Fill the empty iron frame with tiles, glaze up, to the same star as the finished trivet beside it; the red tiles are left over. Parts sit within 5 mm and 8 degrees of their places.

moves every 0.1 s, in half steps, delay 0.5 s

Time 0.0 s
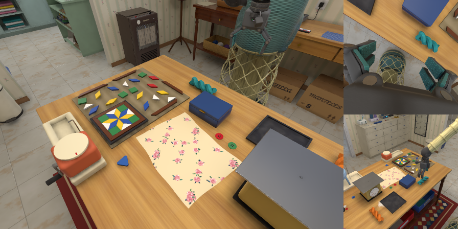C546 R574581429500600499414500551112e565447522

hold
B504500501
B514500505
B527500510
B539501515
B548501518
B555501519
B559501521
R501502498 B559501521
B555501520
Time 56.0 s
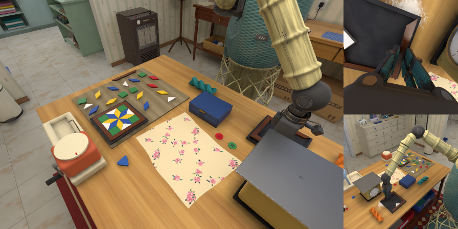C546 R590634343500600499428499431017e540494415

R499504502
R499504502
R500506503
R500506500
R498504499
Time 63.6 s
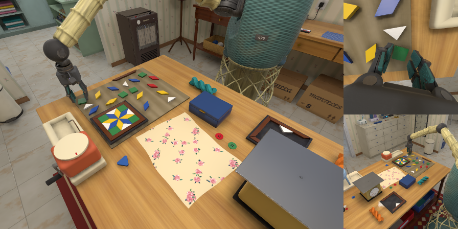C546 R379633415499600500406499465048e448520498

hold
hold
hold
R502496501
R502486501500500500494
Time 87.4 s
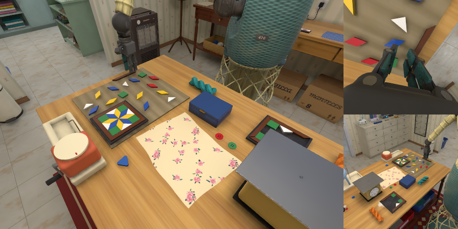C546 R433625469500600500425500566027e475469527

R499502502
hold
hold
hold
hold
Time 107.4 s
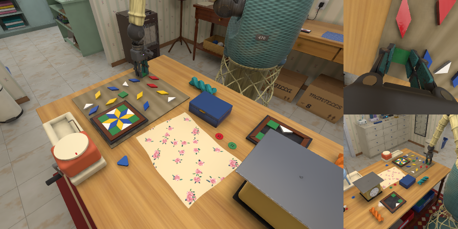C546 R449637475499600500439499421039e479467504

R554448463
R575444451500502500500
R589450441
R597462434500502500500
R599476431501504498500
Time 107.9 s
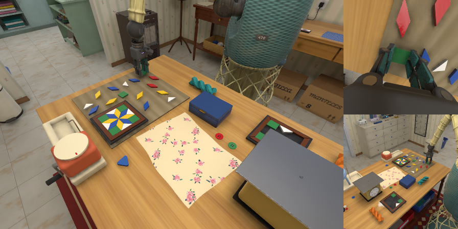C546 R450633475500600499439499421039e481464509

R600488429
R602494431498502499500
R602498431498502499500
R602498431
R600500429497504498500
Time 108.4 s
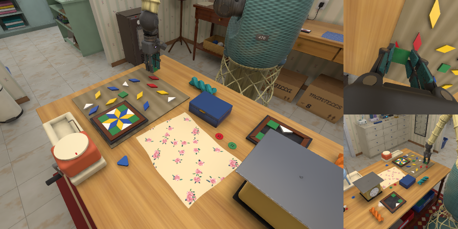C546 R470620460498600500438499422039e499452499

R599500431
R601500432500502497500
R602500431500502497500
R602500428498504499500
R600498429
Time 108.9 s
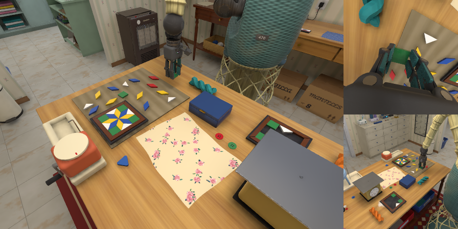C546 R498618441498600501436499423039e517448478

R602498428500502497500
R602500428500502497500
R602500428498504499500
R602500428
R600498429498502496500
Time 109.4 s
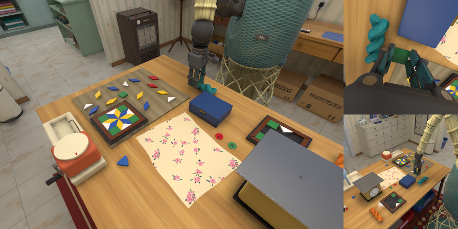C546 R526619422498600500433499425039e537448463

R600498429498504496500
R600500427
R603500426498502499500e557522469
R604500427498502499500e531526468
R600502429498502499500e503530462
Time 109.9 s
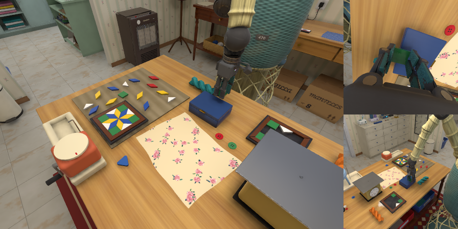C546 R554619403498600500432499427039e558451451

R598506430500504497500e486538455
R600514427e480548446
R599524428498502499500e489558440
R592538434e500566436
R584548442498502499500e498574434
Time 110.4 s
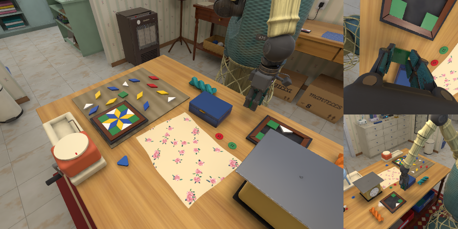C546 R582619383499600500430499429039e573457442

R566546454e488570442
R547538465498502499500e481560454
R528524478e481540472
R514514491e487524483
R505506496498500499500e493510493
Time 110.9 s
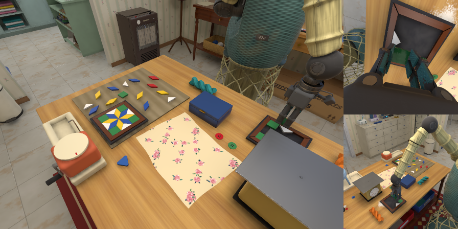C546 R609624364499600500428500430039e572471427

R501502498e497504498
hold
R500500500
hold
hold
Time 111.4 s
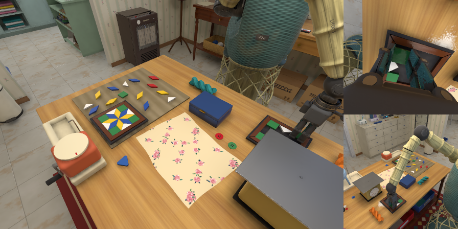C546 R621633356500600500427500432039e569485416

hold
hold
hold
R499500502
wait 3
R500502500
R500504500
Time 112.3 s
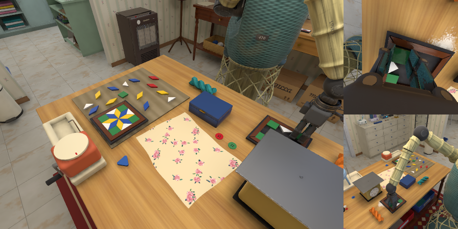C546 R621634356500600499427500431039e568486416

R500506500
R501508498
R506508499e497510493
R507508500e493512493
R504504501e496508495
R503500500e498502499
hold
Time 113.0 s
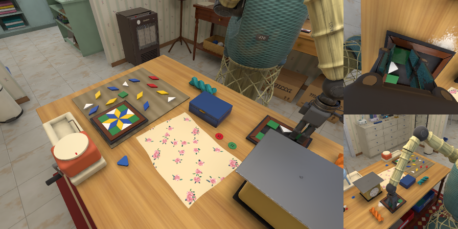C546 R621635356500600499427500431039e569486416

hold
R502500501500500500510
R502500501500500500507
hold
hold
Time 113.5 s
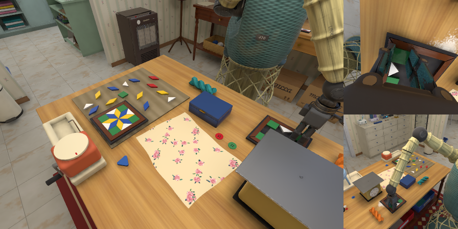C546 R622636356500600499427500432039e568488414

R498498499
R500488500
R499476502
R485468507500504500500
R469462512500506500503
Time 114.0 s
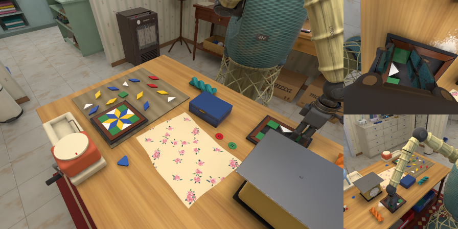C546 R622636356500600499427500432046e568488414

R447458519500510500500
R430460526500516500500
R416462531500518500500e444456541
R411466534502520501500e438460542
R405476535502520501500e444464541
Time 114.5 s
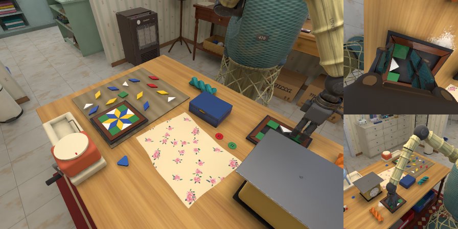C546 R620631357500600499426499433046e567485417

R407484534500520500500
R407490534502520501500
R407494534502520501500
R405498535502520501500
R408498535502520501500
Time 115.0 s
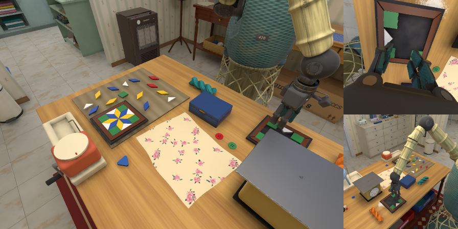C546 R598620365500600499416499445049e553473427

R408498535502520501500e451486534
R407500534500520500500e450488535
R407500534499520502500e454488536
R407500536500520503500e457490536
R408498535502520501500e457490536
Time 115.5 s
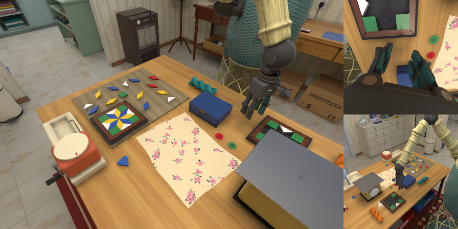C546 R572619374500600499407500462049e540465438

R407500534502520501500e456492537
R407500534502520501500
R407500536500520500500
R408498535499520502500
R407498534500520503500
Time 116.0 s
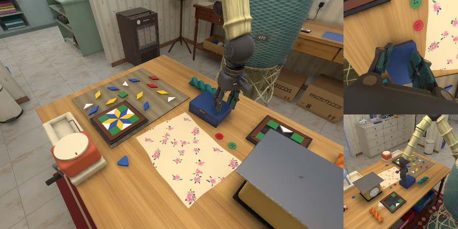C546 R546619384500600499402500481049e526462448

R408500532502520501500
R407500534502522501500e455504539
R407500536500520503500e458504541
R408498535500520503500e461504541
R408498532500520500500e462506539
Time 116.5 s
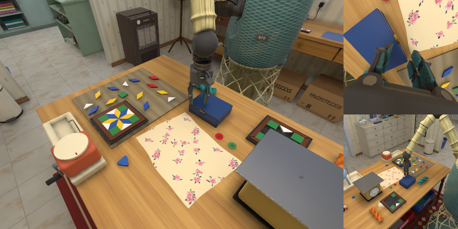C546 R522619393500600499400500499049e513461459

R408500532500520500500e463508537
R409502533500520503500e464510536
R407500534500520503500e466510537
R408500532502520501500
R408502532502520501500
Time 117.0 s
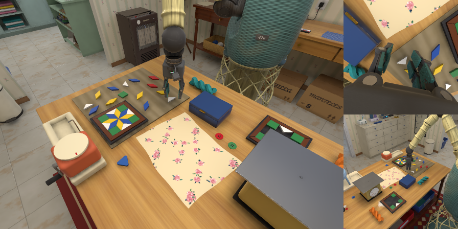C546 R493618404500600500402500521049e500462471

R408506535499520502500
R408510535499520502500
R407518534502520501500e461528524
R409526533502520501500e459534520
R416536531500518503500e462536512
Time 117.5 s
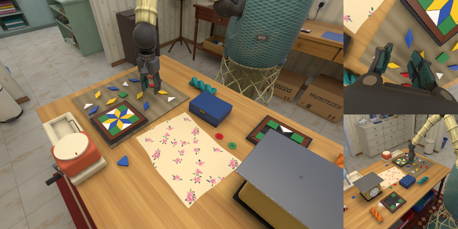C546 R470619412500600500407500537049e489465483

R426540528499516502500e466538503
R443536521499512502500e471534499
R458528514500508503500e480526498
R476520510502506501500
R489512505
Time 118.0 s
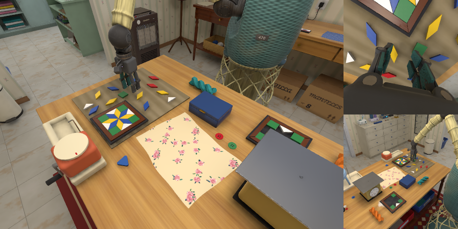C546 R441624423500600500417500556049e477472491

R497504500499502502500
hold
hold
hold
hold
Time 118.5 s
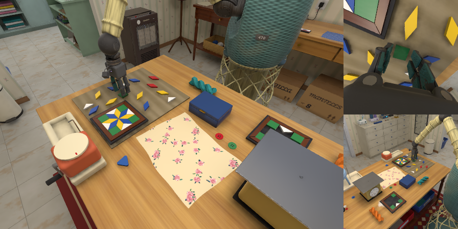C546 R429632428500600500423499563049e470481492

hold
R504498498
hold
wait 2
R502510501
R503518500
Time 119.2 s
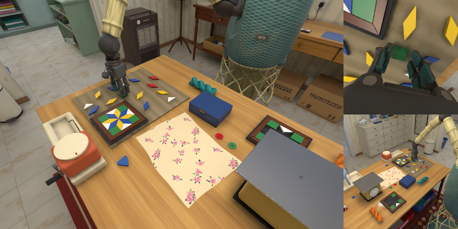C546 R428633428499600500423499564049e470481492

R501518498500498500500
R501514498
R502508501500500500500
R502504501500500500485
hold
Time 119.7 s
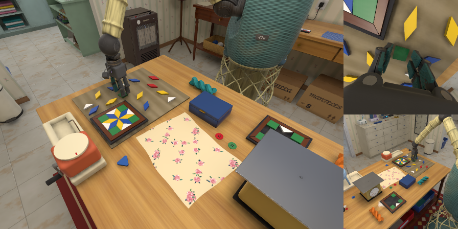C546 R429634428499600500423499564049e470482491

hold
hold
R500496500
R500486500500500500494
R504476498
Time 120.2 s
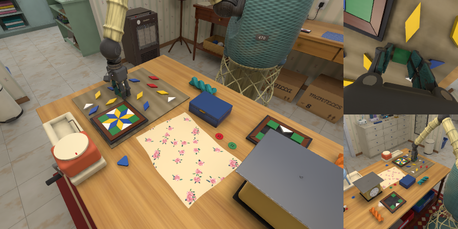C546 R429637428499600500423499563047e469484489

R517466493
R535458486500502500500
R555452475
R572448466
R588452460500502500500e551454477
R598462457e554458470
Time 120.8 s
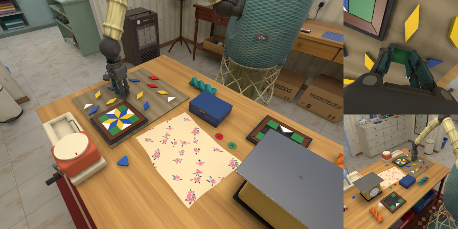C546 R429635427499600500423500563039e469483490

R603474453501502498500e556466459
R606484453501502498500e556474454
R606492453e556476449
R607496454500502500500e557480448
R608498457e559484449
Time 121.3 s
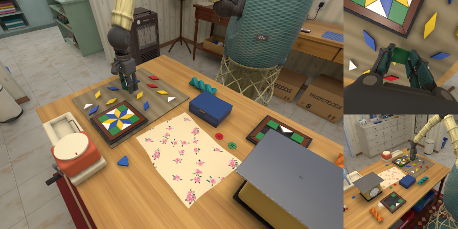C546 R445623420499600500424499565039e481471487

R606498456500502497500
R606498456500502497500
R606500458
R609500458498502499500
R608498457498504499500
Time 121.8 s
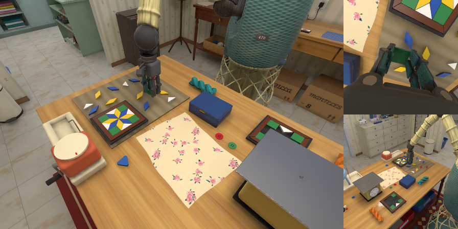C546 R474619407498600500425499566039e498463472

R608498457
R608500457500502500500e564500460
R606500456e564502462
R604498455500502497500
R604498452500502497500
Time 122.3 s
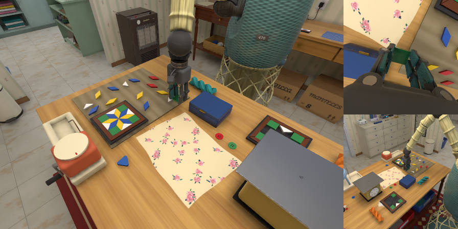C546 R501619396499600500426499567039e517459458

R602498448
R603500443500502500500
R601500442
R599500441498502499500
R596500439e555522468
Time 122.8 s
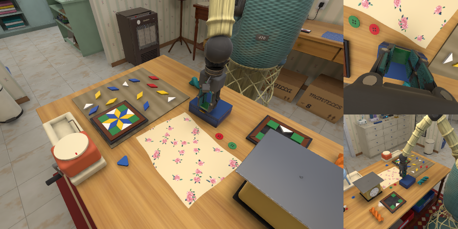C546 R534619383499600500428499569039e537459446

R596504436498502499500e555528465
R594510435498504499500e559532463
R593520436e539542459
R592528438e514552453
R581540443e495562449
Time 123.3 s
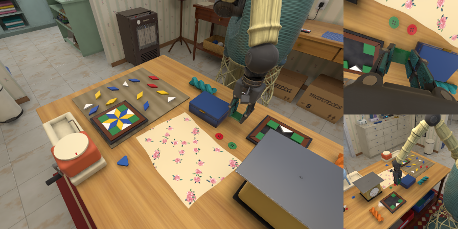C546 R562619367499600500429499570039e558463436

R568546450498502499500e483566448
R551542463e482558457
R537532473e486546468
R525520483e488532479
R511512491e489520487
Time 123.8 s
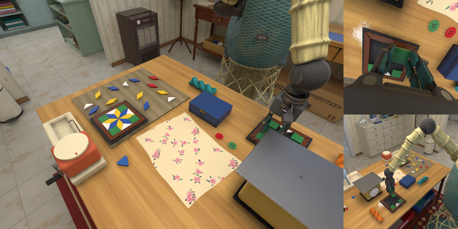C546 R589623350499600500431499572039e570474425

R504506495e492508494
Re497504498
hold
hold
hold
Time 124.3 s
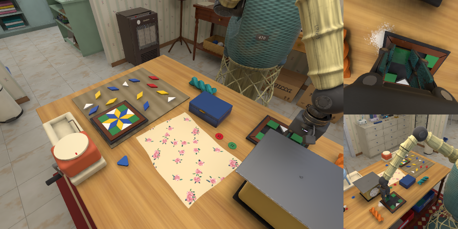C546 R602633340499600500431500573039e567488415

hold
hold
R499500502
hold
R499500502
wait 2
R502502501500502500500
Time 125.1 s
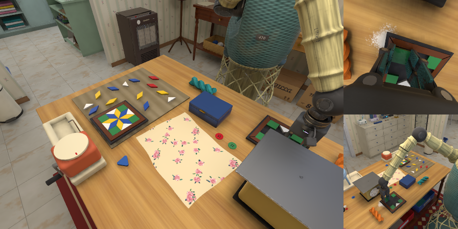C546 R603633339500600500431500573039e566489414

R502506501
R502508501
R501508498
R502506497e495510494
R505506496e489510495
Re494508495
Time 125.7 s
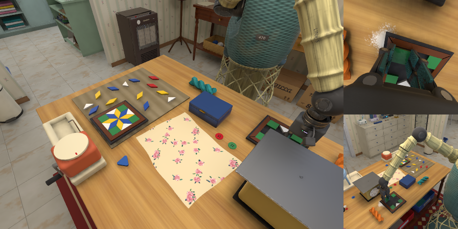C546 R603634339500600500432500573039e566489414

hold
hold
R500500500500500500510
R500500500500500500507
hold
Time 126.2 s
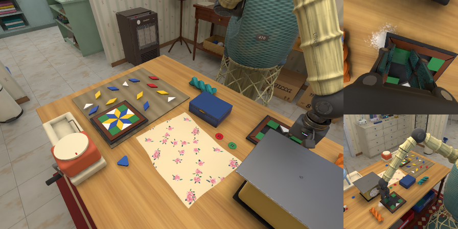C546 R603636339500600500432500573039e565491413

hold
R500492500
R500482500
R494472505500500500490
R481464516
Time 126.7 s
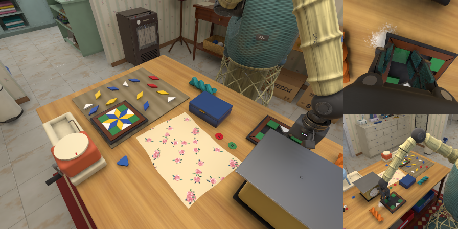C546 R603636339500600500432500573046e565491412

R465458529
R448458541e457454536
R433460548e445452542
R420464556e439450547
R414470561502498501500e438454549
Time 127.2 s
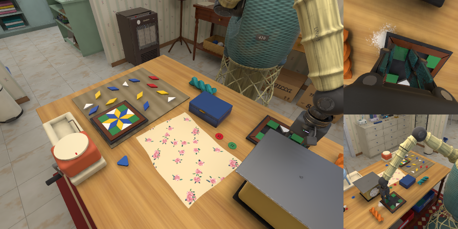C546 R602632340500600500432500573036e564489414

R409478560e436462548
R406488558
R402496557
R403498553
R401498552e430486543
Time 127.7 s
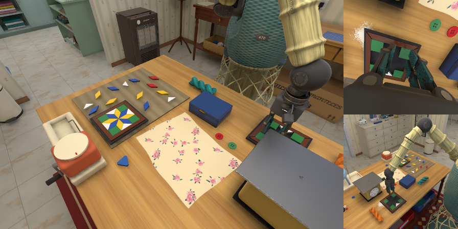C546 R584621352500600499432500573036e552476425

R399498548
R397500544500498500500
R397500539
R397500537e430502546
R394500534e429506547
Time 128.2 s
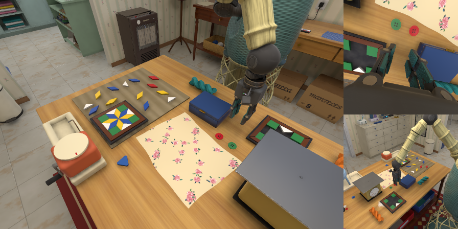C546 R558619368499600500431500572036e535467438

R391500532502500501500e434508546
R391498528e434510546
R394498524e437514546
R393500522e440516545
R392500520e440520545
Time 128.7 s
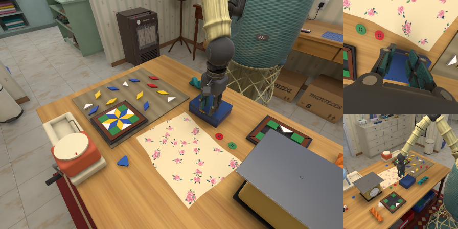C546 R529619380500600499430501572036e515466451

R390500519502498501500e443522545
R391500518e446524545
R391500518e447526543
R392500516499500502500e450526543
R391500518499498502500e454528540
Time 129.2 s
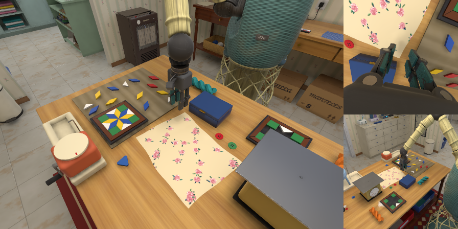C546 R499619387500600500430500572036e495469465

R391500518e456530540
R391500518e459532537
R393500519e461534534
R393500519e463534530
R393500519e465536529
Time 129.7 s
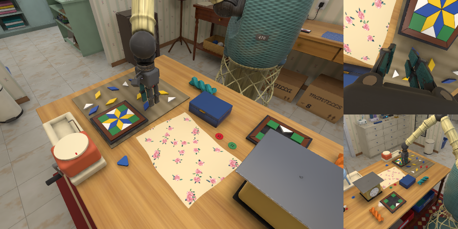C546 R468619393500600500430500571036e479477478

R393502519e467538525
R393506522500498503500e468542521
R393514522
R395522523
R403532521
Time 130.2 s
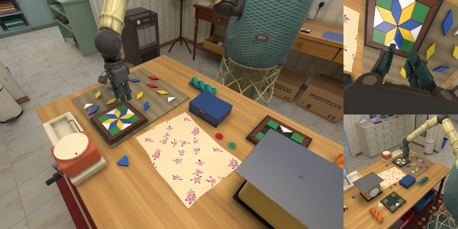C546 R437619398500600500429500571036e467487488

R416538518
R431538517499498502500e476552500
R449534513e482544502
R467524508e488530499
R482514504
